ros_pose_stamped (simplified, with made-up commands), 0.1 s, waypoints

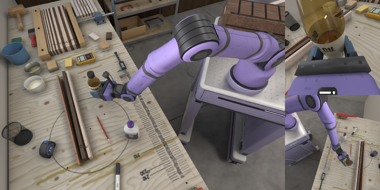R 561 -785 97, 8 -97 -23, -100 -9 0, 55. Camera 960 -369 807, -52 -21 -83, -35 94 -1
pose: {position: {x: 0.5609, y: -0.7850, z: 0.0966}, orientation: {x: 0.579, y: -0.530, z: 0.456, w: 0.419}}
gripper: {position: 0.0554}

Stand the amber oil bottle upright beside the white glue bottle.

pose: {position: {x: 0.5665, y: -0.7773, z: 0.1340}, orientation: {x: 0.580, y: -0.529, z: 0.456, w: 0.420}}
gripper: {position: 0.0513}
